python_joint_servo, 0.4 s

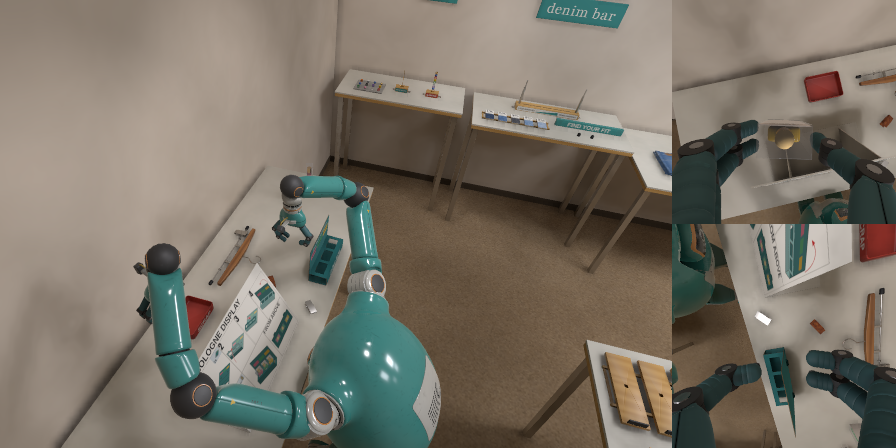R joints 161 86 -86 106 -47 115 -115, 360 -248 311, -1 0 -100, 100 -5 -1, 42, tips 0 -30 129, 12 29 130, -12 29 131. L joints 154 63 -76 71 -72 112 -54, 532 187 393, 30 -5 -95, -17 -99 0, 53, tips 0 36 145, 12 -35 147, -12 -34 147. Torso joints 376. Base. Camera -88 660 1307, 23 -71 -67, -93 -36 6
right.servo_j([2.812, 1.507, -1.495, 1.851, -0.814, 2.007, -2.007])
right.gripper.move(0.042)
right.move_thumb(0.000, -0.030, 0.129)
right.move_index(0.012, 0.029, 0.130)
right.move_middle(-0.012, 0.029, 0.131)
left.servo_j([2.696, 1.103, -1.325, 1.232, -1.263, 1.949, -0.935])
left.gripper.move(0.053)
left.move_thumb(0.000, 0.036, 0.145)
left.move_index(0.012, -0.035, 0.147)
left.move_middle(-0.012, -0.034, 0.147)
torso.move(0.376)
base.move(0.000, 0.000, 0.000)

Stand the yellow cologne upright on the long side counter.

right.servo_j([2.812, 1.509, -1.495, 1.852, -0.814, 2.007, -2.008])
right.gripper.move(0.043)
left.servo_j([2.697, 1.102, -1.325, 1.232, -1.263, 1.950, -0.934])
left.gripper.move(0.038)
left.move_thumb(0.000, 0.026, 0.143)
left.move_index(0.012, -0.027, 0.145)
left.move_middle(-0.012, -0.026, 0.146)
base.move(-0.011, -0.040, 0.025)
